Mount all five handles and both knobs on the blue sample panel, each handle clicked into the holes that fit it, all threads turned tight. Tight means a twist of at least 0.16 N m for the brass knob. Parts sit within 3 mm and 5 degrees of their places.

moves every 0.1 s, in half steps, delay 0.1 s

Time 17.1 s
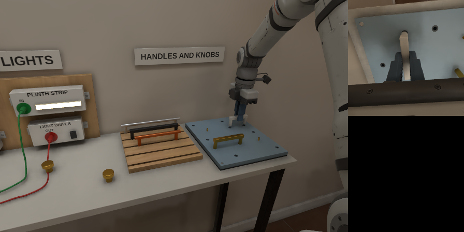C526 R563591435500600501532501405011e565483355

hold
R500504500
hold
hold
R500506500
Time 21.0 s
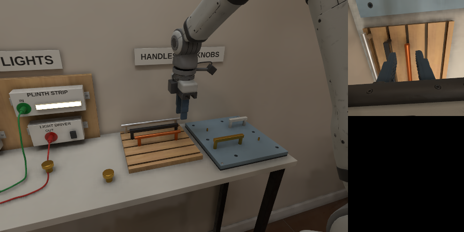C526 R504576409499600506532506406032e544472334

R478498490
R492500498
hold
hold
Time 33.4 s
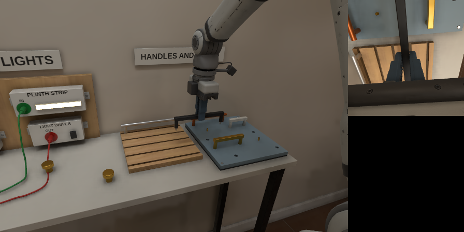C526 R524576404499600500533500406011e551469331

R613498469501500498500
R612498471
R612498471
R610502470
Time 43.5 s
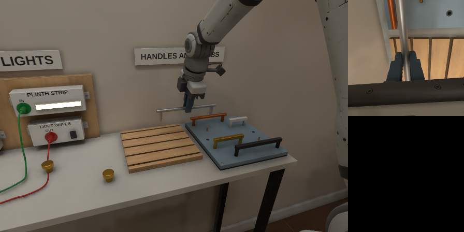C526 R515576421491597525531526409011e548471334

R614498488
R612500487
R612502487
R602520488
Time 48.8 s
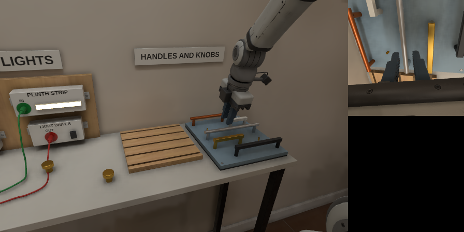C526 R542580408493597522532523408026e560465324

R403498448491500499500
R403500448491500499500
R403500448492500498500
R401500447492500498500
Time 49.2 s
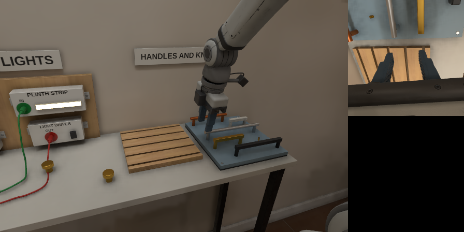C526 R522579398494598517532518407042e554465320

R401498447492500498500
R402498450491500499500
R403498448491500499500
R403498448493500500500
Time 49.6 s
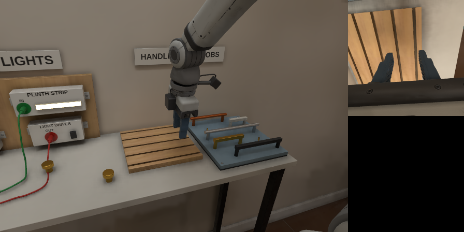C526 R502579386497599512532512406042e547466319

R403500448494500499500
R402500450492500498500
R402498450491500499500
R403498448491500499500
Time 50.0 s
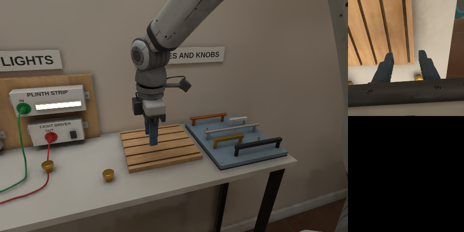C526 R482579375499600507532507406042e538468318

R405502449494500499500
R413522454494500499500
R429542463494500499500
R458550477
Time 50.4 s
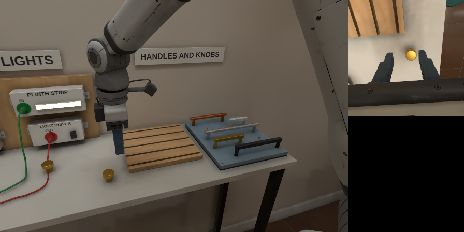C526 R463580365500600502532502405042e527472319

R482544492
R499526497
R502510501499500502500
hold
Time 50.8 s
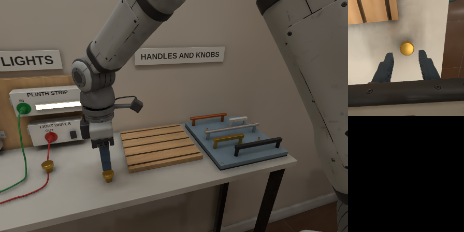C526 R457589362501600500532500405042e520476321

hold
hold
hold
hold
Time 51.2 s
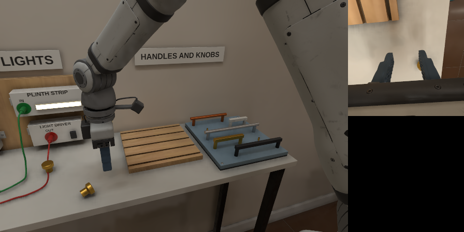C526 R457589362500600500532500405042e520476321

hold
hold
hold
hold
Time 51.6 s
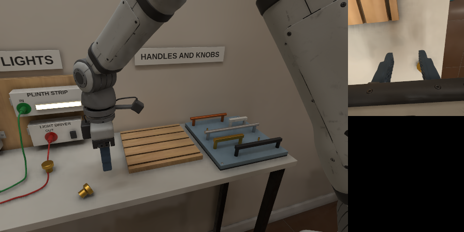C526 R457589362500600500532500405042e520476321

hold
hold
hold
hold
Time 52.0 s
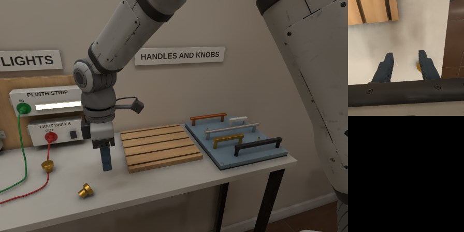C526 R457589362500600500532500405042e520476321

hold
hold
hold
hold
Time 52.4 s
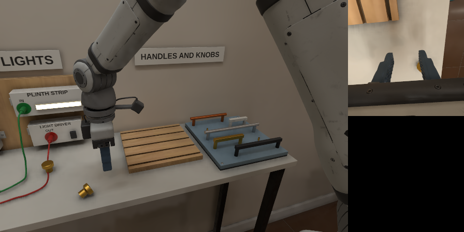C526 R457589362500600500532500405042e520476321

hold
R498498496
R490498482
R476500465
R463500448
R455500441
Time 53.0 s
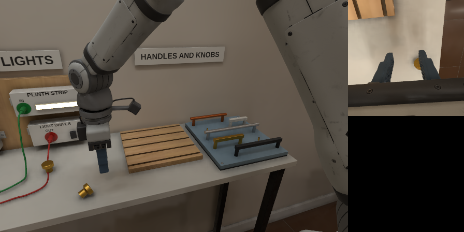C526 R455589359500600500532500405042e519476320

R462498450
R476500465
R489500484
hold
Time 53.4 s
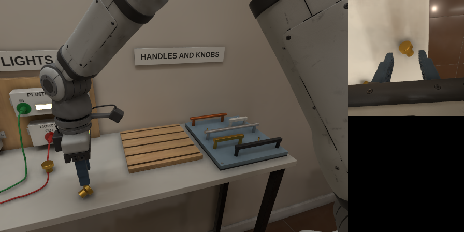C526 R448589349500600500532500405042e516477316

hold
hold
R500498500
R500498500500498500500
hold
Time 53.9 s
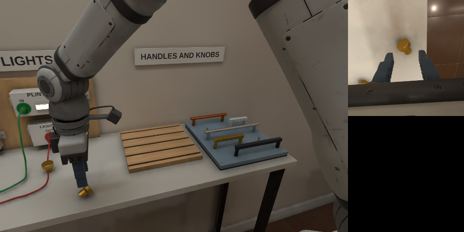C526 R447589348500600500532500405042e516477315

R500498500
hold
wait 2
R502502501493494508504
R504506505486488515500
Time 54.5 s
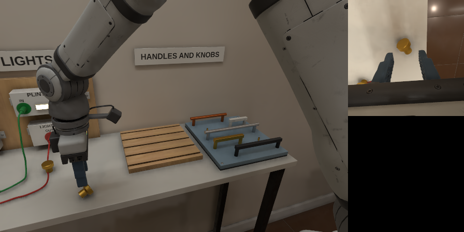C526 R447588348500600500533500406042e516477315

R508512507480480526500
R509514508476472532500
R510514511474470536500
R509514512475470539500
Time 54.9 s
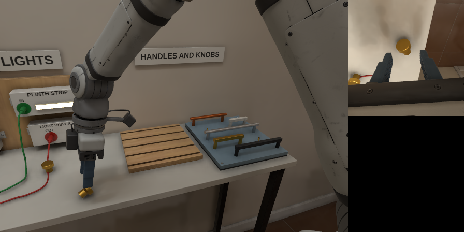C526 R448591349482597483549494413046e519476320

R508514510478472541500
R508514507481474540500
R500522500485480533500
R491532492491486523500
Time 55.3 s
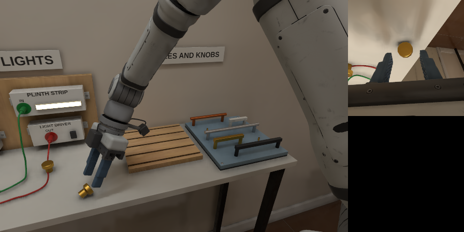C526 R450594351462585464565497424046e522478328

R485532486496492511500
R487526486500498504475
R493516491
R498506496500500500500
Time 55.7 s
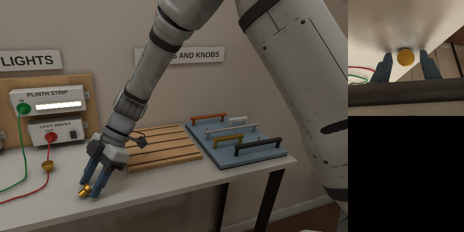C526 R447600349457581460569500428046e519482333

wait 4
R500498500500500500492
hold
hold
hold
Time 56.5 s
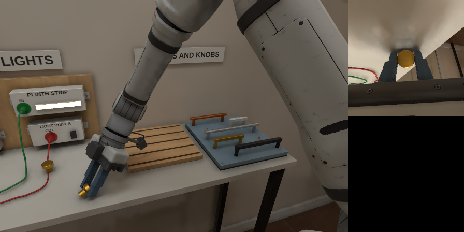C526 R447600349458581459569500428028e518483333

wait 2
R500490500506500494500
R501482503514500485500
R502478504526498471500
R503480506539498458500
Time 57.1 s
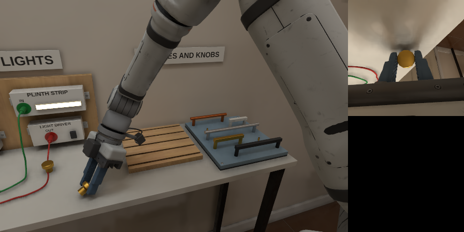C526 R447598349464586465569500428028e519481331

R503482511548500449500
R504488514554500444500
R504494516558500441500
R503500518560500438500
